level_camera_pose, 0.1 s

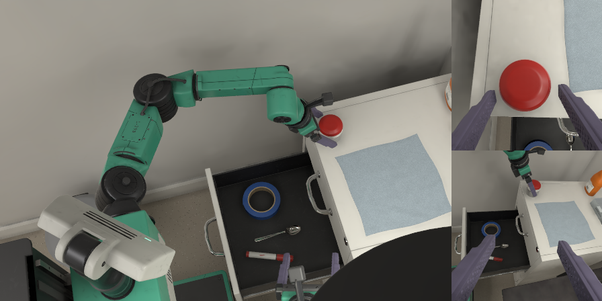R 55 1136 288, 13 64 76, 99 -13 -5, 80. L 122 1382 686, 48 86 16, 32 0 -95, 80. Camera 2185, -9 90 42, 100 9 0
R514784322513564576599487495080 L531845422548586516532500405080

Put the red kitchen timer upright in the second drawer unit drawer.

L533850422548586516532500405080
